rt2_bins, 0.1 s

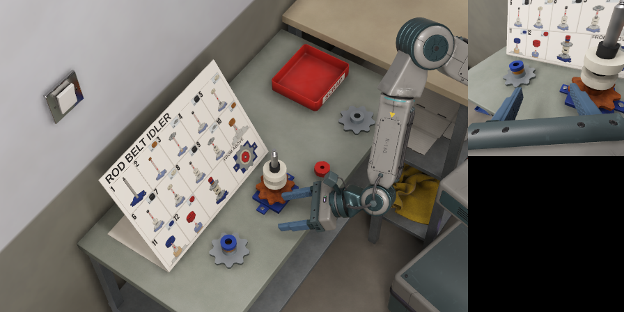R 341 562 70, 68 62 -39, 67 -74 0, 76. Camera -399 1219 1621, 49 -35 -80, -64 -76 -6

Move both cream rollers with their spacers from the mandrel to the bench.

0 134 117 130 127 129 116 80
